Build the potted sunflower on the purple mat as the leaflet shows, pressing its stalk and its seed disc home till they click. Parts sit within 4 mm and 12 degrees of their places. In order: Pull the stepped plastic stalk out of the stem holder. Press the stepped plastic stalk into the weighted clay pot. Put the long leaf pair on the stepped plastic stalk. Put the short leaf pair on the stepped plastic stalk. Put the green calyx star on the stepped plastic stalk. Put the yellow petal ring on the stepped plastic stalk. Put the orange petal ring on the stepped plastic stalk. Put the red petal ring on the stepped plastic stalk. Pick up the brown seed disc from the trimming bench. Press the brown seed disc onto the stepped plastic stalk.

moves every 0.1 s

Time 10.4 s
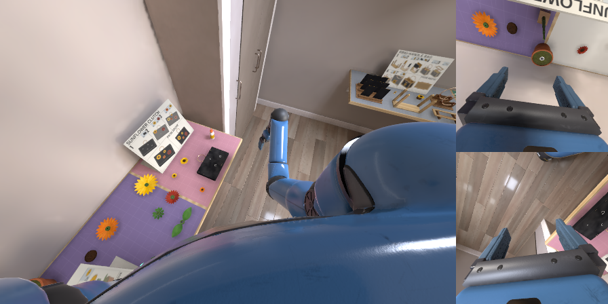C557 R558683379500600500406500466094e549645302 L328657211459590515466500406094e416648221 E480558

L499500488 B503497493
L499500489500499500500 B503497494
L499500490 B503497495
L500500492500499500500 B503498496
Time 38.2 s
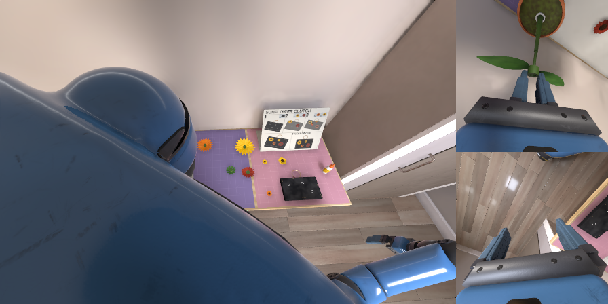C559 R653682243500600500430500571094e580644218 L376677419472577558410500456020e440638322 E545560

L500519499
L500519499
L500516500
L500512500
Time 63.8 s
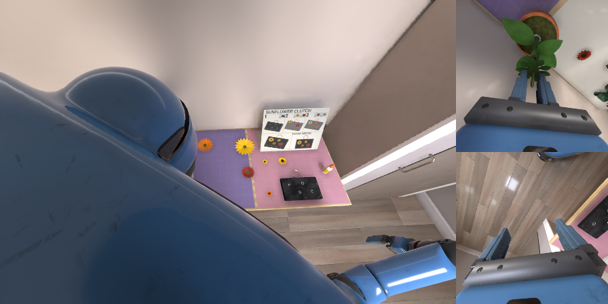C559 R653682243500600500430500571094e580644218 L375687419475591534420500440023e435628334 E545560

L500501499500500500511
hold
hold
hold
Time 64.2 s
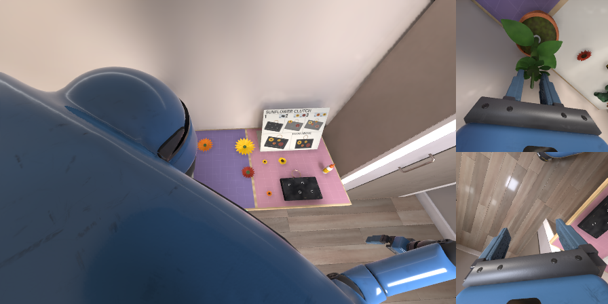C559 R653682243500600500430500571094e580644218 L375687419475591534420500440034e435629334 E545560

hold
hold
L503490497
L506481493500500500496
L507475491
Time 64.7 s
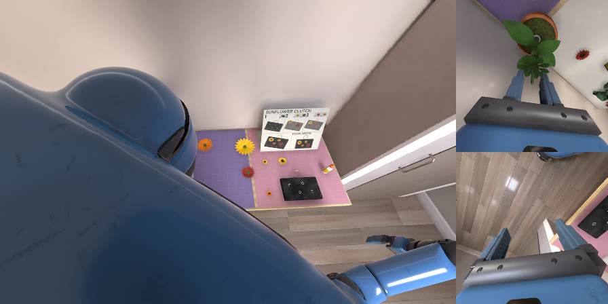C559 R653682242500600500430500571094e580644218 L377683418475591534420500440034e437630332 E545560

L510475491
L521486492499502500500
L534498493499505500500
L543507494500506500500
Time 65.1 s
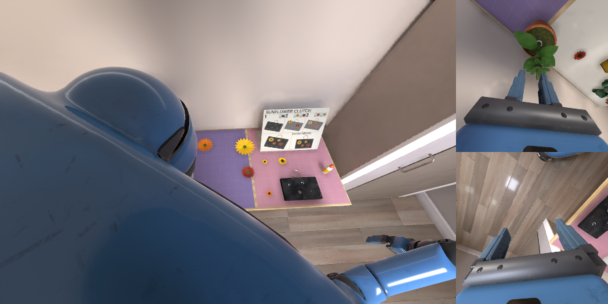C559 R653682243500600500430500571094e580644218 L386676414476591534418500443030e442636327 E545560

L549513495500507500500
L551516496500508500500
L550516496500509499500
L549516496500509499500
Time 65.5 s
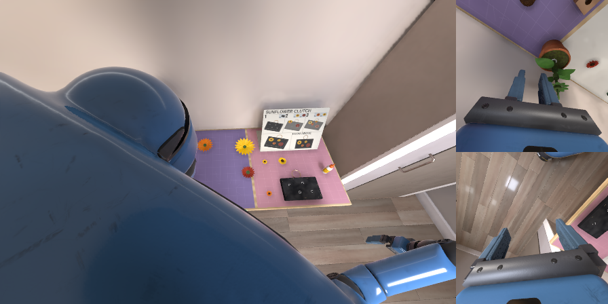C559 R653682243500600500430500571094e580644218 L408683412480591537411500453030e453643319 E545560

L550517496500509500500
L550517496500509500500
L550517496500510499500
L550516496500510499500
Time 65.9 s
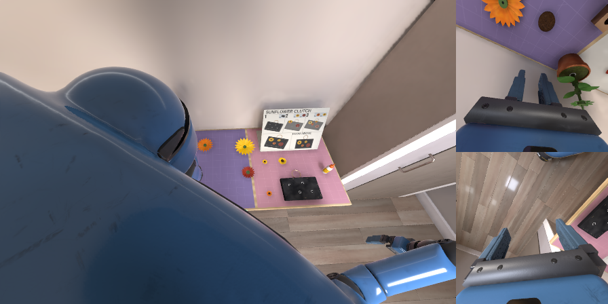C559 R653682243500600500430500571094e580644218 L430690410486591539406500467030e462647311 E545560

L550516497500510500500
L550515497500510500500
L551515496500510499500
L551515496500510499500
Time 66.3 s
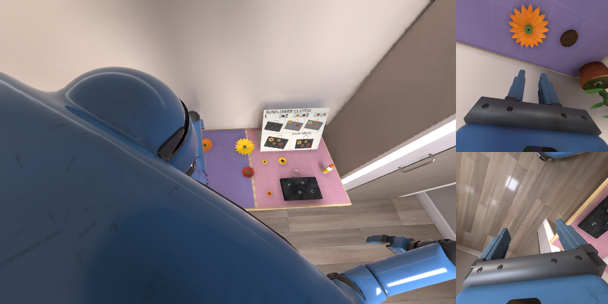C559 R653682243500600500430500571094e580644218 L453697408492591541402500481030e467649305 E545560

L551515497500510500500
L551514497500510500500
L551514496500510499500
L551514496500510499500
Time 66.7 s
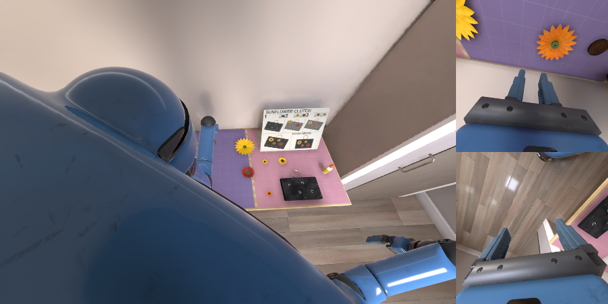C559 R653682243500600500430500571094e580644218 L476704407498591541400500496030e471650303 E545560

L551513497501510500500
L550513497500510500500
L551513497500510499500
L551513497500509499500
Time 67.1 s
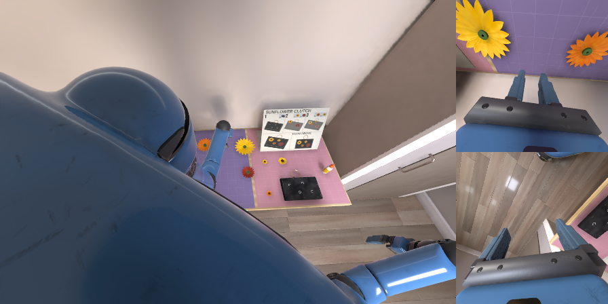C559 R653682243500600500430500571094e580644218 L499710405504591542401500512030e475649304 E545560

L550515496500509499500
L550516496500508499500
L548518496500508500500
L541519497500507500500
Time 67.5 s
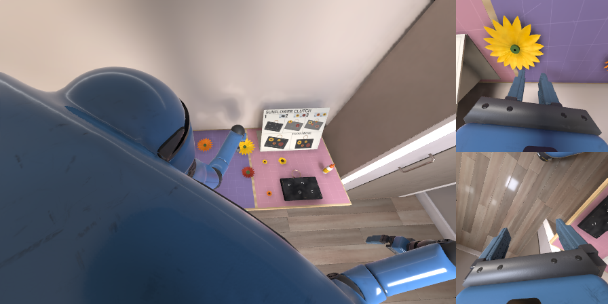C559 R653682243500600500430500571094e580644218 L521718403510591541403499524030e482648309 E545560

L532519498500505499500
L519517499500504499500
L509513499
L503506499
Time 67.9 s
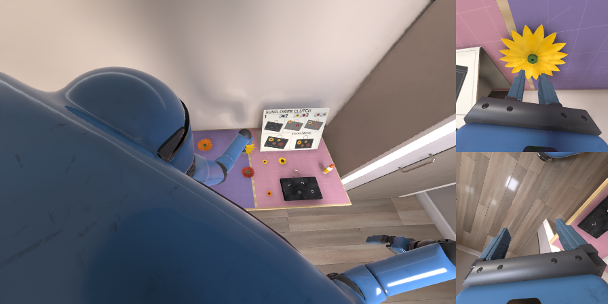C559 R653682243500600500430500571094e580644218 L531725402512591540405500530030e486645313 E545560

hold
hold
hold
hold
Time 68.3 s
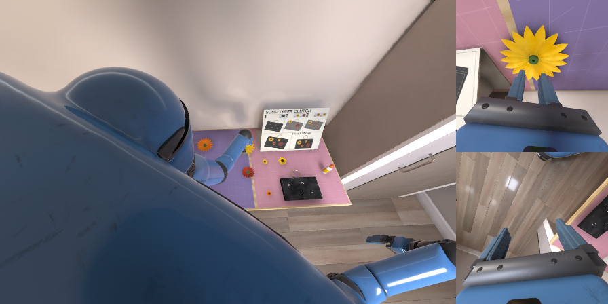C559 R653682243500600500430500571094e580644218 L531725402513591540405500530030e487645313 E545560

L501509503500501500500
L502517505
L502517504
L501515502
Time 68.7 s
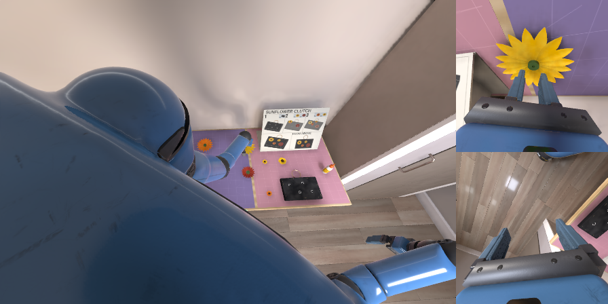C559 R653682243500600500430500571094e580644218 L532732404513591540405500531030e489643317 E545560

L500512500
L500509499
L500504500
L500501500
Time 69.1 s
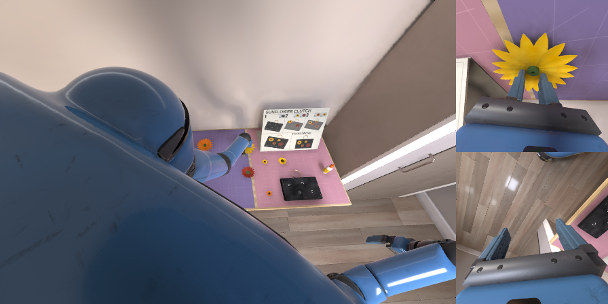C559 R653682243500600500430500571094e580644218 L532735404513591540405500531030e490642320 E545560

hold
hold
L500500499500500500470
hold
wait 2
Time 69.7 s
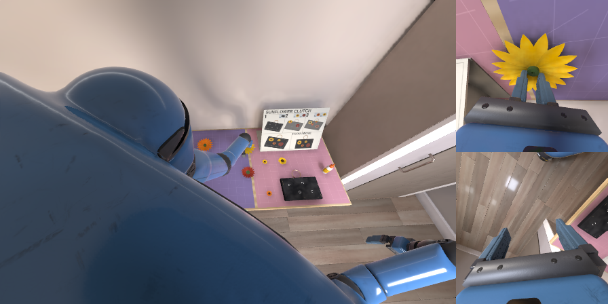C559 R653682243500600500430500571094e580644218 L532735404513591540405500531021e490642320 E545560

hold
hold
L500491501
L498481501
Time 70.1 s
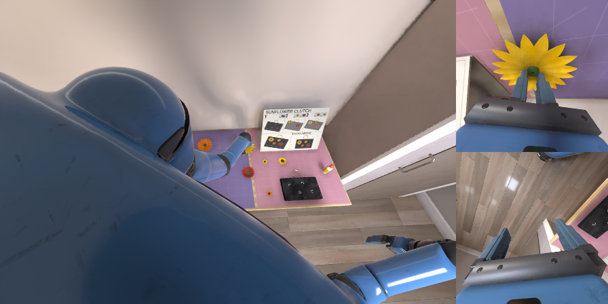C559 R653682243500600500430500571094e580644218 L532733404513591540405500531021e490642319 E545560

L491475501500499500500
L482472501500497500500
L470470503500495500500
L460470504500494500500
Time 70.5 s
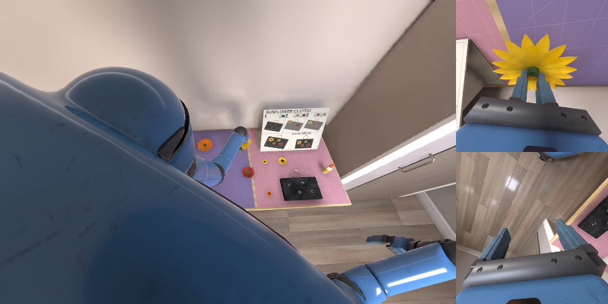C559 R653682243500600500430500571094e580644218 L521720405511591541403500526021e483646312 E545560

L456471505500493500500
L454472505500493501500
L454474505500493501500
L453475505500492501500
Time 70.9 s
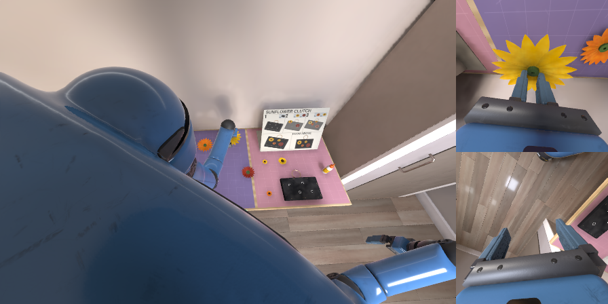C559 R653682243500600500430500571094e580644218 L502708407507591541401500515021e477649306 E545560

L453475505500491500500
L453476505500491500500
L452476505500491501500
L451477505500491501500
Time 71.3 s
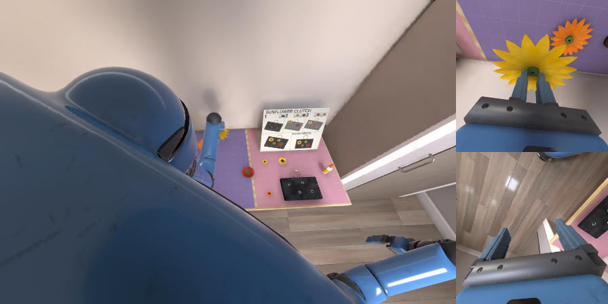C559 R653682243500600500430500571094e580644218 L481697409501591542400500502021e472649305 E545560

L451478505500491501500
L451479505500491500500
L451480505500491500500
L451480505500491501500
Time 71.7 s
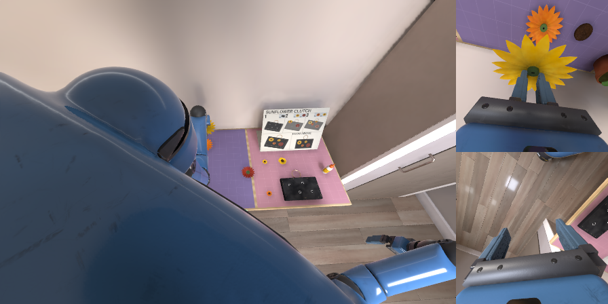C559 R653682243500600500430500571094e580644218 L459688411495591542401500488021e468649308 E545560

L450481505500491501500
L450482505500491500500
L450483504500491500500
L450483504500491501500
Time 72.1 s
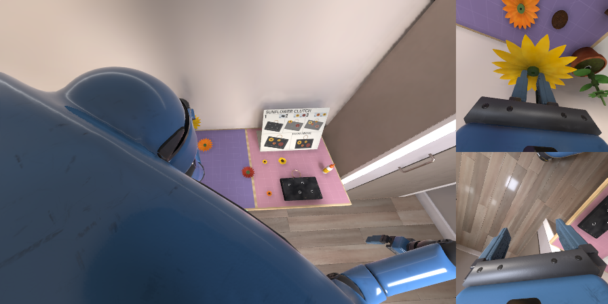C559 R653682243500600500430500571094e580644218 L437680414490591541403500475021e463647314 E545560

L450484505500492501500
L449485505500492500500
L449487504500491500500
L449488504500492500500
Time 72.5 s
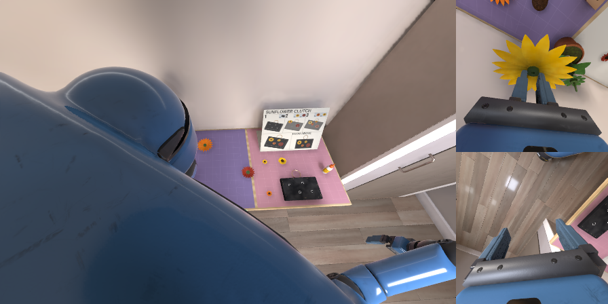C559 R653682243500600500430500571094e580644218 L414674416485591539407500463021e454642321 E545560

L449489504500492501500
L449489504500492501500
L448491504500493500500
L449493505500494500500
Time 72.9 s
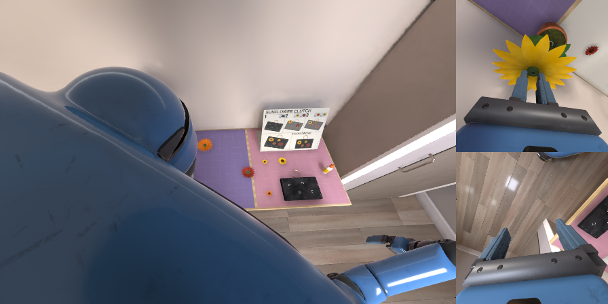C559 R653682243500600500430500571094e580644218 L391670418481591537412500453021e444636329 E545560

L454497504500494500500
L462501503500495501500
L475504502500497501500
L487506501
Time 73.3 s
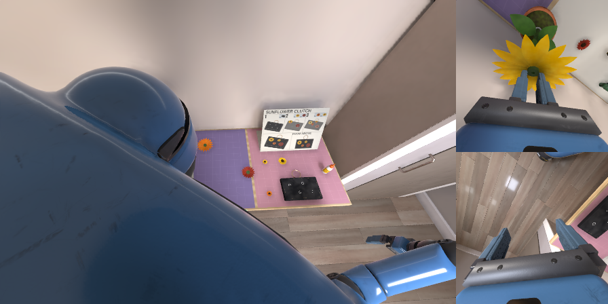C559 R653682243500600500430500571094e580644218 L376671419478591535415500447021e435629333 E545560

L495504500500499500500
hold
hold
hold
hold
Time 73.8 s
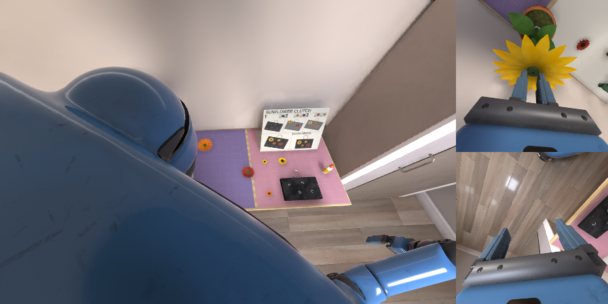C559 R653682243500600500430500571094e580644218 L376672419478591535415500447021e434628334 E545560

L500507500
L500514500
L500514500
L500510500
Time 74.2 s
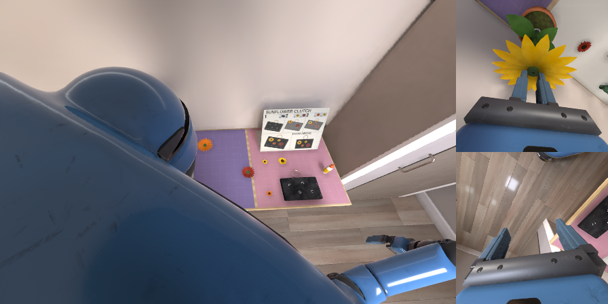C559 R653682243500600500430500571094e580644218 L376676420478591535415500447021e434628334 E545560

L500506500
hold
hold
L500508499
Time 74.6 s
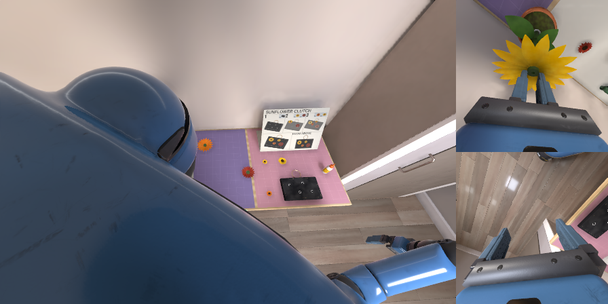C559 R653682243500600500430500571094e580644218 L376678420478591535415500447021e435628334 E545560

L500517500
L500517500
L500511500
L500506499
